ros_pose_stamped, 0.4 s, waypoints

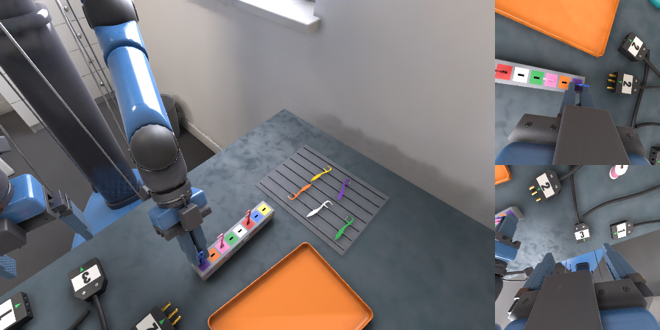R 511 -46 178, 0 0 -100, 0 -100 0, 94. L 586 140 50, 53 -5 -85, 20 -96 18, 12. Camera 806 119 547, -55 35 -76, 55 84 -1
right_pose: {position: {x: 0.5111, y: -0.0463, z: 0.1776}, orientation: {x: 1.000, y: 0.000, z: 0.000, w: 0.000}}
right_gripper: {position: 0.0940}
left_pose: {position: {x: 0.5856, y: 0.1403, z: 0.0498}, orientation: {x: 0.953, y: 0.120, z: 0.271, w: 0.061}}
left_gripper: {position: 0.0123}

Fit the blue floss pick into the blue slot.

right_pose: {position: {x: 0.5117, y: -0.0469, z: 0.1779}, orientation: {x: 1.000, y: 0.000, z: 0.000, w: 0.000}}
left_pose: {position: {x: 0.5856, y: 0.1403, z: 0.0518}, orientation: {x: 0.953, y: 0.118, z: 0.275, w: 0.056}}
left_gripper: {position: 0.0003}
